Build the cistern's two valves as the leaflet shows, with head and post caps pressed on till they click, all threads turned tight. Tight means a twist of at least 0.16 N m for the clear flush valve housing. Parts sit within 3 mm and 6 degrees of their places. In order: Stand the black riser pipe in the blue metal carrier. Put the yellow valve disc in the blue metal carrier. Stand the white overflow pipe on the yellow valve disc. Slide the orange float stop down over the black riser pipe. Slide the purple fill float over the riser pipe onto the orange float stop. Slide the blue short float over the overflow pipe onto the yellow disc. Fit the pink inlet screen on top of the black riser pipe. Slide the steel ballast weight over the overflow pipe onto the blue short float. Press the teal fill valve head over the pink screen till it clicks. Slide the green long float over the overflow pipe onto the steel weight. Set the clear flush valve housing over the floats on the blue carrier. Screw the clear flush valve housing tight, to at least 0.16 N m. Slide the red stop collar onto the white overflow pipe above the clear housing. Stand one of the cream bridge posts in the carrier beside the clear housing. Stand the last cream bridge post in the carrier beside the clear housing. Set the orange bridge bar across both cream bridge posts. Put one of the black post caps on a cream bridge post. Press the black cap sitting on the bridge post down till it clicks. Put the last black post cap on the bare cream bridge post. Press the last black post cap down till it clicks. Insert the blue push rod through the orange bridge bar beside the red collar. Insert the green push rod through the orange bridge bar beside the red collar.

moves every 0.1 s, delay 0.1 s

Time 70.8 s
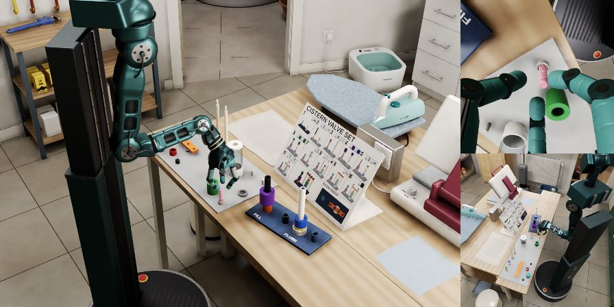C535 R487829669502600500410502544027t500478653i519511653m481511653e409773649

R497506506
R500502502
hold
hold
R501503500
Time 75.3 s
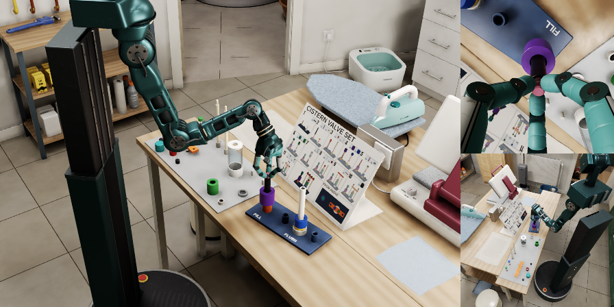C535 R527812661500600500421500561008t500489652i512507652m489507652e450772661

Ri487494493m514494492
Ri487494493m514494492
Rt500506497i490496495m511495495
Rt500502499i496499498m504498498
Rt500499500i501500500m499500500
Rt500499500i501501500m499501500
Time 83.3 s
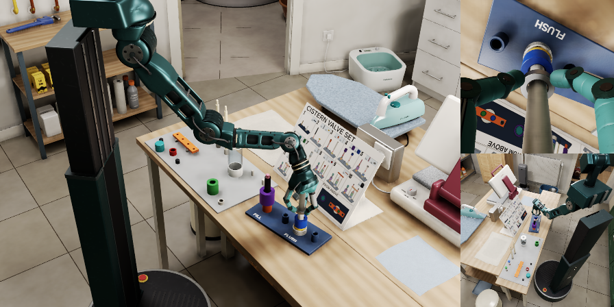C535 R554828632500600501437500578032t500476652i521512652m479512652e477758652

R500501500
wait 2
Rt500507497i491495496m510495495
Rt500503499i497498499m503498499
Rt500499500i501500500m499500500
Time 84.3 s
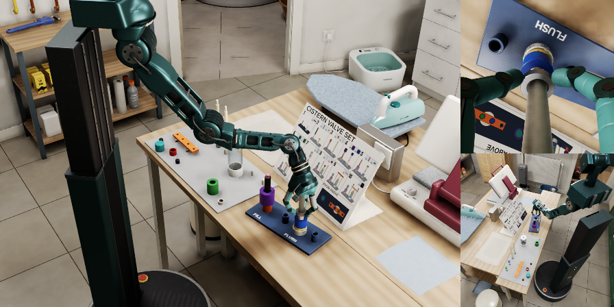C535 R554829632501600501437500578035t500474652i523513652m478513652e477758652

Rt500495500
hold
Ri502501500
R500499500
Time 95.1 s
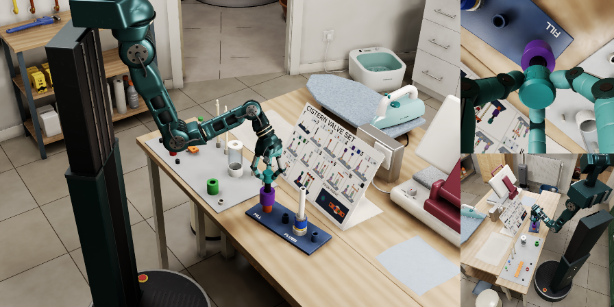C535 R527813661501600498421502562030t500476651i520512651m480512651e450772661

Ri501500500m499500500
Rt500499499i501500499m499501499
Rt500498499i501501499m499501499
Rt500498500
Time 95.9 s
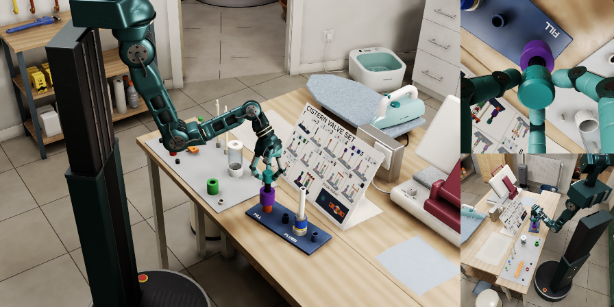C535 R526813661500600498421501562037t500472651i523513650m477513650e449772661

R490478506500497500500t500492501i508505502m492505502
R478475513500494500500
R462483521500489501500m495503501
R450495528501485501500
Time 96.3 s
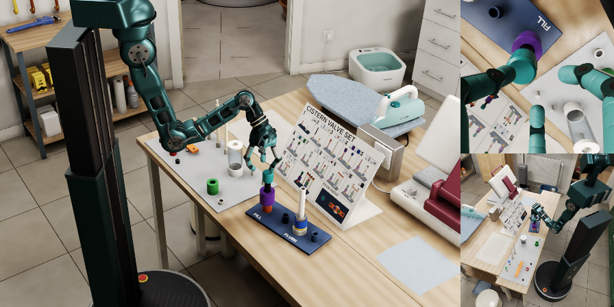C535 R520804665501600498417502556053t500465652i530517652m470517652e447772661

R445505531501483501500t500499500
R445513531501483501500
R447521529501484501500
R450528528501485501500
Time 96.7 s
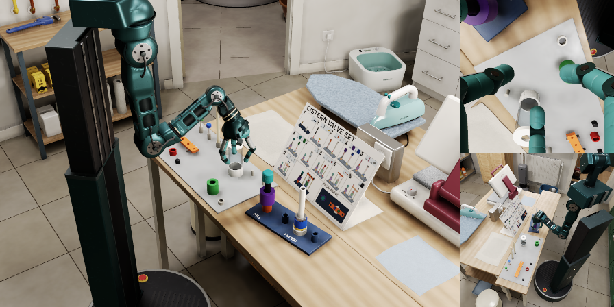C535 R496806678501600499406501534055t500464652i531518652m469518653e428775658

R455535526501486501500
R461541522501488500500
R476546513501493500500
R492547505
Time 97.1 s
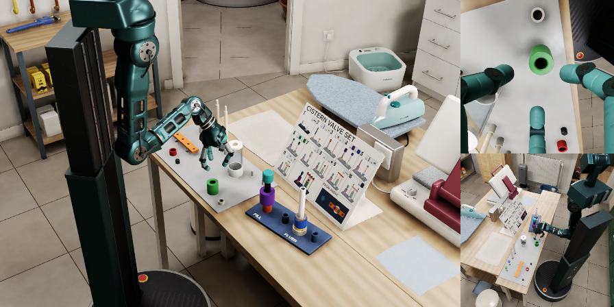C535 R478822688501600499401501515056t500464652i531518652m469518653e415774646

R499536501
R500522500501500501500
R500510500
hold
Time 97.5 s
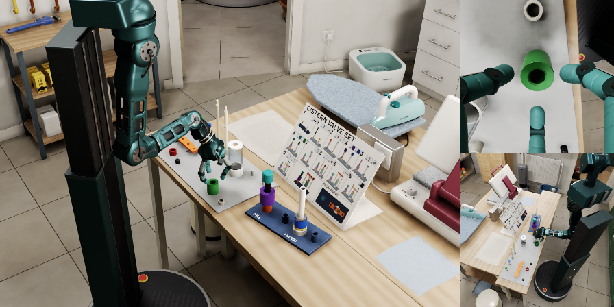C535 R477836689500600500401500514056t500463652i531518652m469518653e414773644

hold
R500504500t500502500i499500500m501499500
R500510500i496498499m504497499
R500516500500500499500t500501500i499500500m501499500
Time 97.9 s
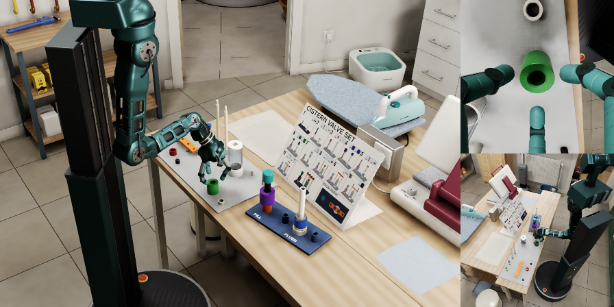C535 R477837689500600500401500514055t500464652i531518652m469518653e414773644

R500519500t500502500i496498499m504498499
R500516500t500506499i493496498m508496498
R500511500t500504500i497498500m504498500
R500505500t500504501i498499501m503498501
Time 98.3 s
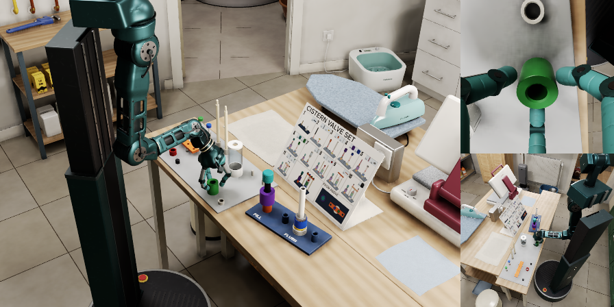C535 R477844689500600500401500514043t500468652i526515651m475515651e415774644

Rt500498501i502501501m498501501
Rt500504499i495497499m505497499
Rt500509497i489494496m511493496
Rt500512496i486492495m515492494
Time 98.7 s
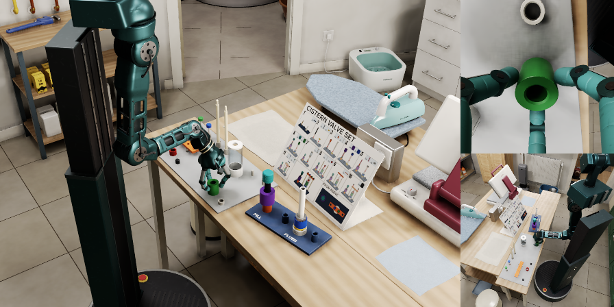C535 R477845689501600500401501514041t500470652i525514652m476514652e415774645

R500500500
hold
R500499500
R501494500
R502487498
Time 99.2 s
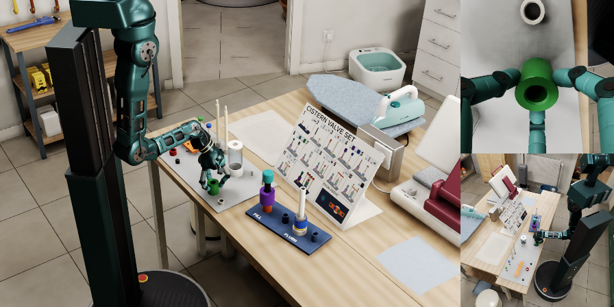C535 R477845689501600500401501514038t500472652i524514652m477513652e415774645

R508479490500503500500
R515471482500506500500
R522463476500507500500
R526458472500508500500
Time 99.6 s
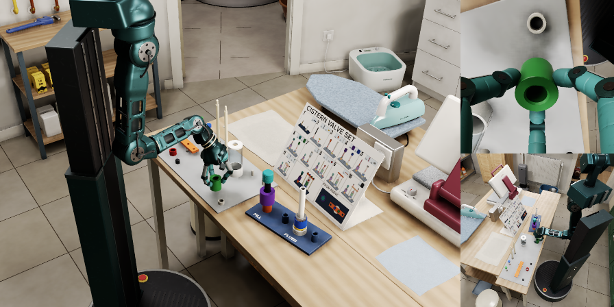C535 R481836685501600500402501519038t500472652i524514652m477513652e413773645

R529457470500509500500
R531459469500510500500
R533461469499510501500
R535463469499510501500
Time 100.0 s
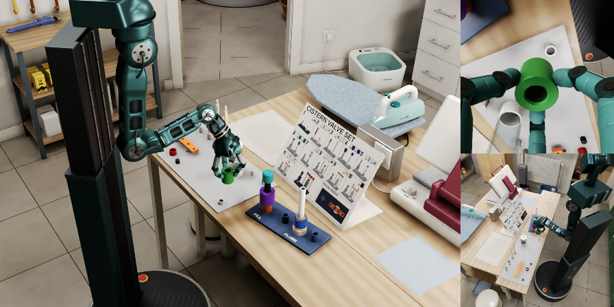C535 R493817672501600501405500532038t500472652i524514652m477513652e416775653

R538465469499511500500
R540468468499512500500
R542471469499512500500
R544475469499512500500
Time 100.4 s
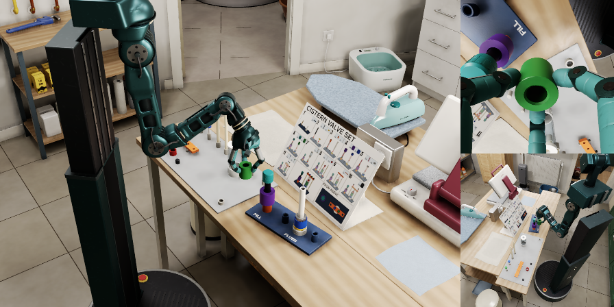C535 R509802658500600501412500547038t500472652i524514652m477513652e436775658

R547480470500512500500
R549484470500513500500
R551489472499513499500
R552495474499513499500
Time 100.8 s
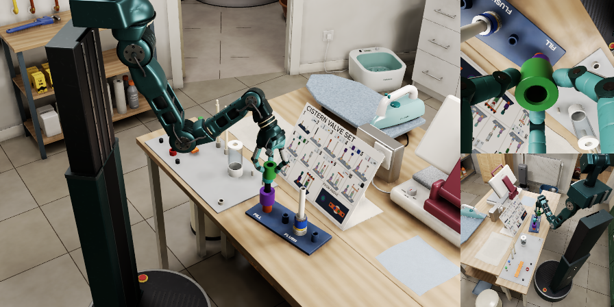C535 R529793644499600501422499563038t500472652i524514652m477513652e459769656

R547500478499512499500
R539503482499510499500
R526506490500506499500
R513507495500503499500
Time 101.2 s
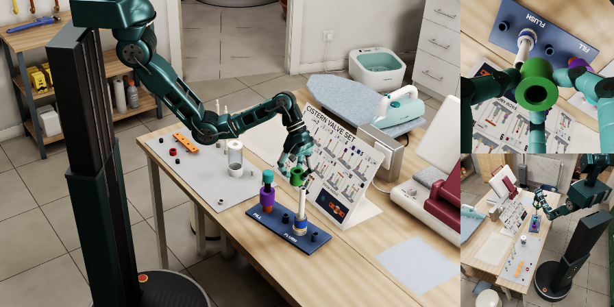C535 R550792634499600500435499576038t500472652i524514652m477513652e477758652

R504505499
hold
hold
hold
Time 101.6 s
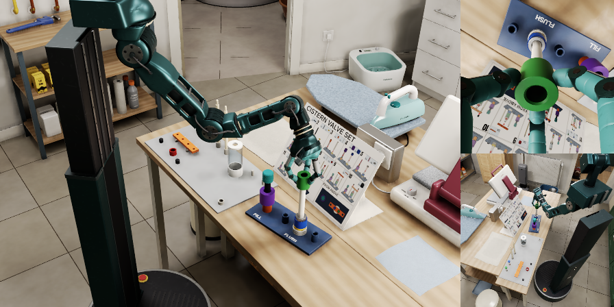C535 R553794632500600500437500577038t500472652i524514652m477513652e480756652

R501504501499500500500
R501507501
R500510501
R500513501
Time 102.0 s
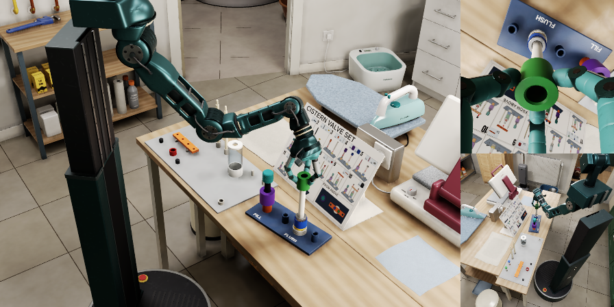C535 R554795633500600500437500577038t500472652i524514652m477513652e479757652

R499522500
R500531500
R500539500
R500544500
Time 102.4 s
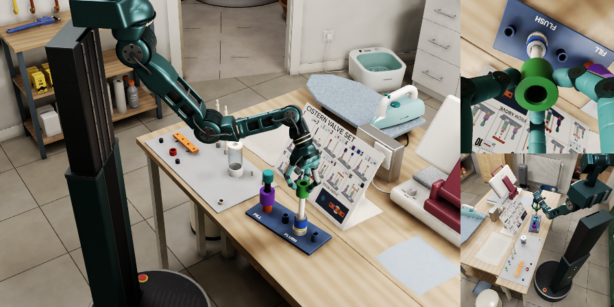C535 R553805633500600499437500577038t500472652i524514652m477513652e478758652

R500542500
R500534500
R500522500
R499513500
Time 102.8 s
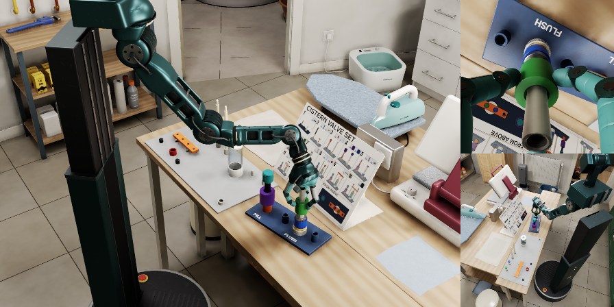C535 R553823633500600500437500577038t500472652i524514652m477513652e477759652

R500506500
hold
hold
Rt500507498i491494497m509495497
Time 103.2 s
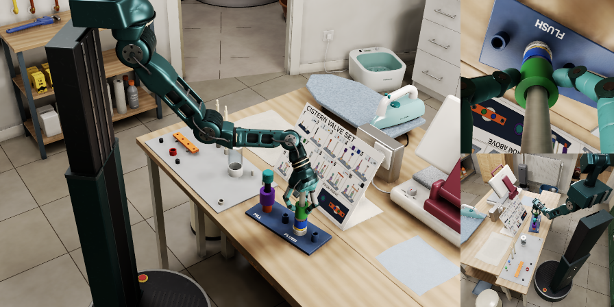C535 R553826633500600499437501577038t500472652i524514652m477513652e477758652

Rt500502499i497498499m503498499
Rt500499500i501500500m499500500
R499501500t500499500i501501500
Rt500498500i502501500m499501500
Rt500498500i502501500m498501500
Rt500496500i503502500m497502500
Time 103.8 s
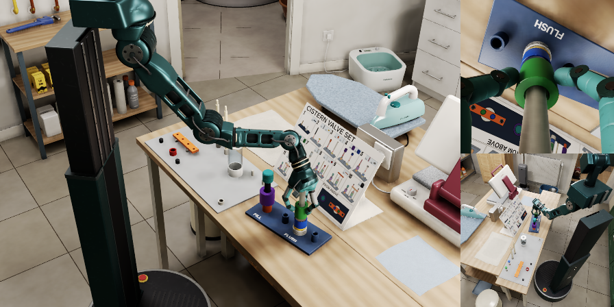C535 R553826633500600500437500577042t500469652i526515652m476514652e477758652

Rt500497500m496503500
Ri503502500m496502500
hold
R500498500m498501500
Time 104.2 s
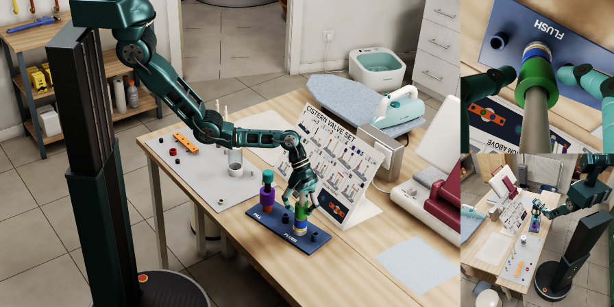C535 R553826633500600499437500577050t500466652i529517652m471516652e477758652

R500493500
R500488503t500496500i503502500m497502500
R502481513500497500500t500491500i508505500m492505500
R502477527500494500500t500491500
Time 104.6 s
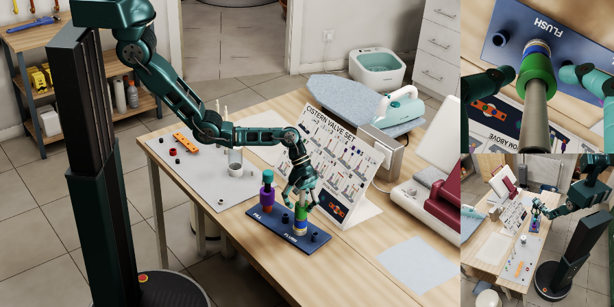C535 R553822634500600499436500577055t500464652i531518652m469518652e477759653

R502483544500491500500
R502493556500489500500
R498497560500487500500
R494497560500486501500
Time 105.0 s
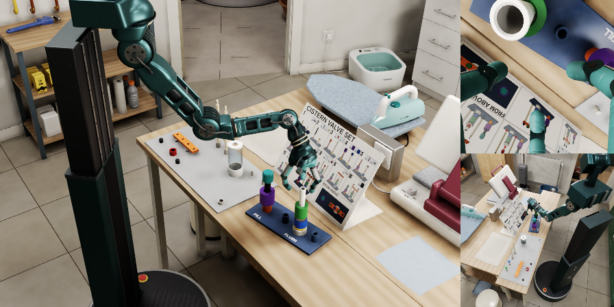C535 R554816654501600499426501567070t500456652i537522652m463522652e475760660

R488497559501486501500
R482497558501486500500
R475497555501485500500
R470497552500484500500
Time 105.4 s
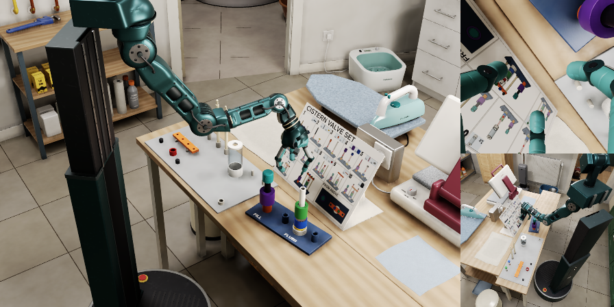C535 R548815680500600499413501549070t500456652i538522652m462522652e471762669

R465497548500485500500
R460497544501485501500
R455497540501485501500
R451497535501486500500
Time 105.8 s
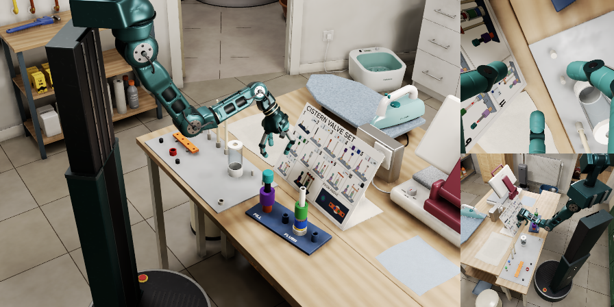C535 R532813701500600499404500527070t500456652i538522652m462522652e460767674

R447497530501487500500
R446497525500487501500
R451498520500489501500
R459499515501491501500
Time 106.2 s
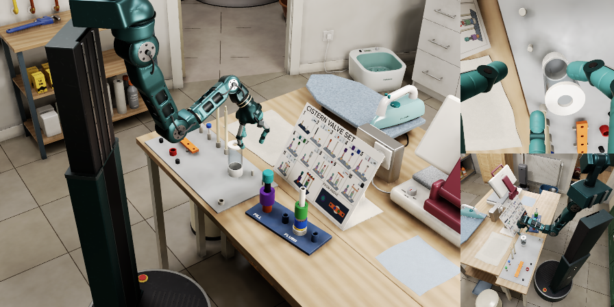C535 R509812714501600499400501508070t500456652i538522652m462522652e445771673

R473502510501494501500
R486505505500497501500
R495504502
hold
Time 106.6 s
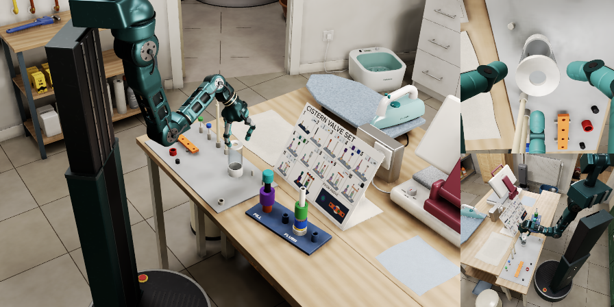C535 R499813717500600500400500500070t500456652i538522652m462522652e439773670

hold
hold
R500505500t500502500i499499500m501499500
R500510500501499500500t500503500i496498500m504498500
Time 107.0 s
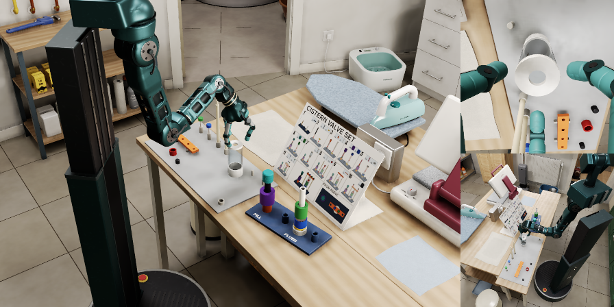C535 R499813718500600500400500500070t500456652i538522652m462522652e438773670

R500517499t500501500i499499500m501499500
R500521499t500502500i497498500m504498500
R500518500t500507499i492495498m508495498
R500512500t500504500i496498500m504498500
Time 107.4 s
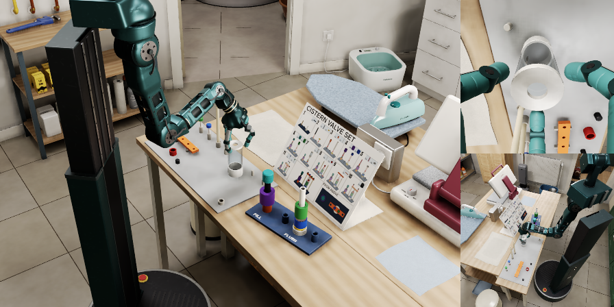C535 R499821717500600500400500499064t500459652i535520652m465520652e437774669

Rt500504501i497498501m503498501
Rt500503501i502501501m498501501
R500500500t500504501
Rt500505500
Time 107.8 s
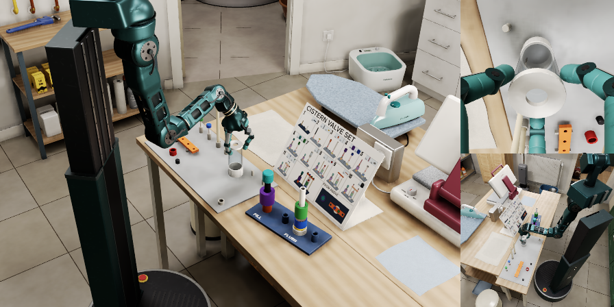C535 R499823718500600501400500499056t500464653i532518652m468518652e437774668

R500499500t500506500
R500494499t500502499i499499500m502499500
R502486498500501501500t500505498i493496498m507496498
R511477490500502500500t500508497i487493497m513493497
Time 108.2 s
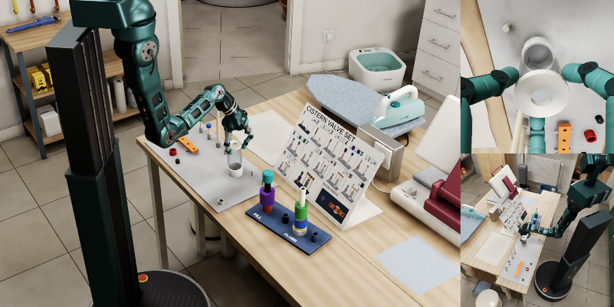C535 R499821717500600500400500499054t500469652i533519652m468519652e437774668

R520468481500503500500t500510496i485492495m514492495
R525461474500505500500t500509497
R529457470500505500500i487492496
R531457467499505500500
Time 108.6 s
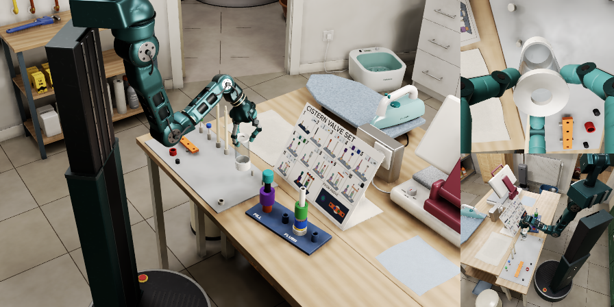C535 R507807708500600501400500505050t500471651i531518652m469518652e441773669

R531459465499506500500
R531461463500506500500
R531462461500506500500
R531465459499507500500
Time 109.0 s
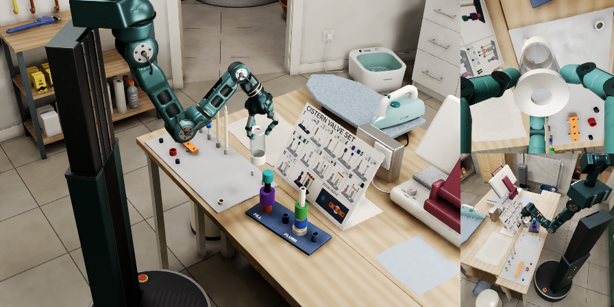C535 R521789693500600501401500514050t500471651i531518652m469518652e453770671

R531468456499507500500
R530472454499507500500
R530475452499507500500
R529480449500507500500
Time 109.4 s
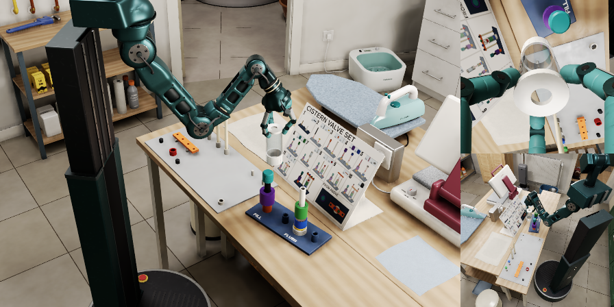C535 R534776673500600500403499524050t500471651i531518652m469518652e468763667

R528485447500507500500
R527490445499508499500
R526494445499508499500
R521499450500507500500
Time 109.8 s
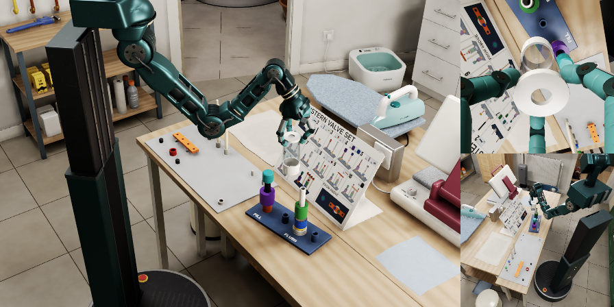C535 R547770649500600500406499535050t500471651i531518652m469518652e480756657

R517503458500505499500
R511506472499503499500
R505506486499502499500
R502503495
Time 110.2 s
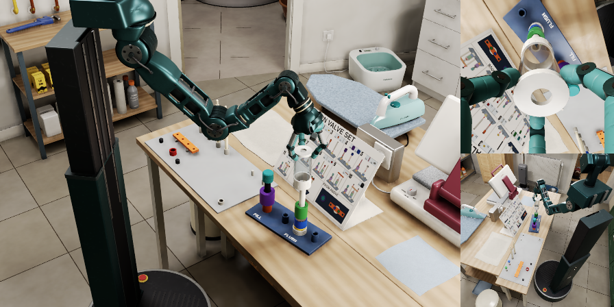C535 R553772633500600500409499541050t500471651i531518652m469518652e484752648

hold
hold
R502501500501500502500
R504503499501500504500
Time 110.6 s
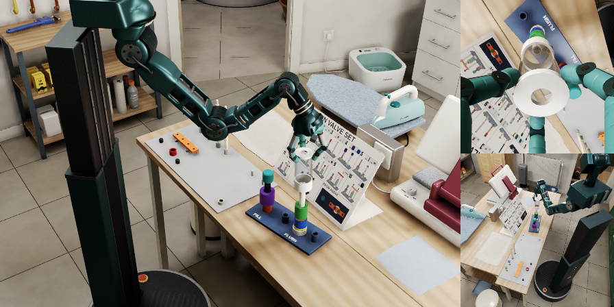C535 R553772632500600500409500542050t500471651i531518652m469518652e484752648

R504507499
R501513500
R499522501
R499530500
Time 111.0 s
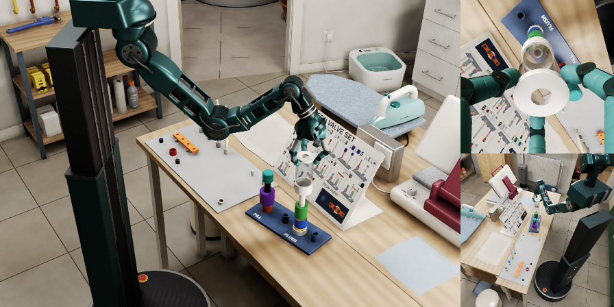C535 R555777632497600501409497542050t500471651i531518652m469518652e485752648

R500535500
R500537500
R500537500
R500537500
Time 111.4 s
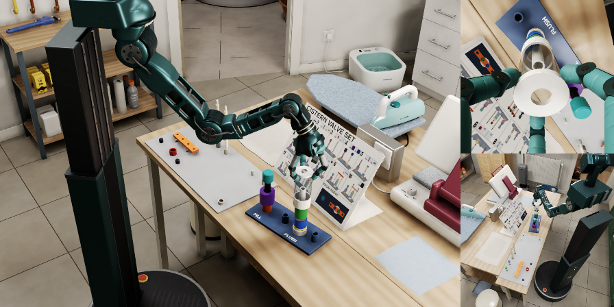C535 R554792632496600501409496542050t500471651i531518652m469518652e480756648

R499537500
R499537500
R499535500
R500532500
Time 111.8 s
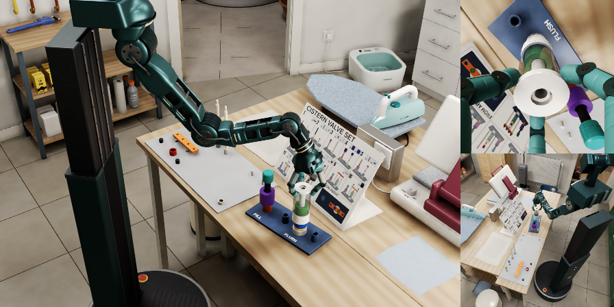C535 R554809632496600501409496542050t500471651i531518652m469518652e476759649

R500523500
R500514500
R500506500
Rt500507498i486492495m513492496
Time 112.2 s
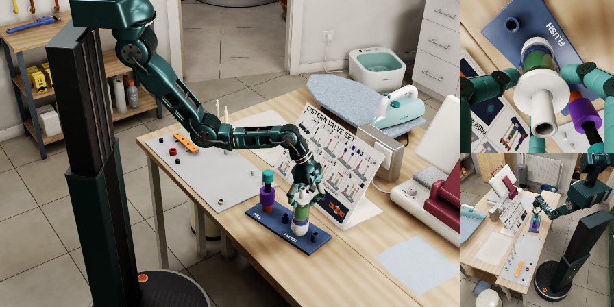C535 R554818632497600501409496542050t500471651i531518652m469518652e475760649

hold
hold
R500502500500510500500t500508497i486491495m514491495
R500502499500522500500
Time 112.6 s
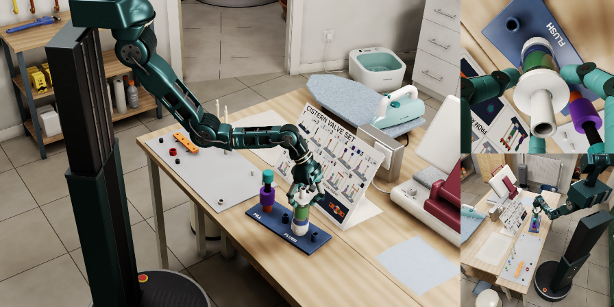C535 R554818632497600501410497543050t500471651i531518652m469518652e475760649

R499502499500535501500
R499502499500545501500
R499502499500550500500
R498502499500551500500
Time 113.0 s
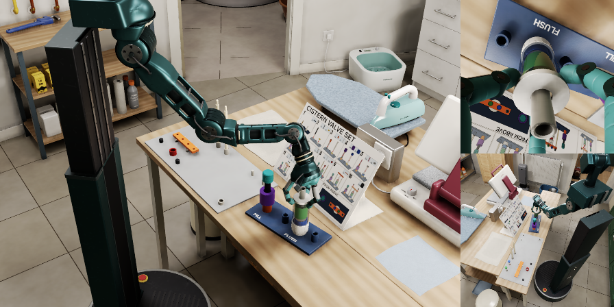C535 R554818631498600503447496585050t500471651i531518652m469518652e479757651

R498502499500552500500
R498502500500550501500
R499502500500542501500
R499501500500531501500
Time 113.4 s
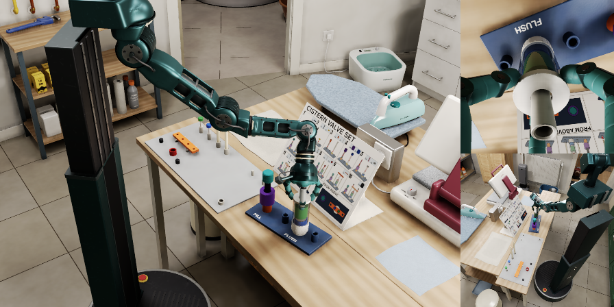C535 R553818631501600504518496598050t500471651i531518651m470518652e490746651

R499501500499517501500
R500501500500506500500
hold
hold
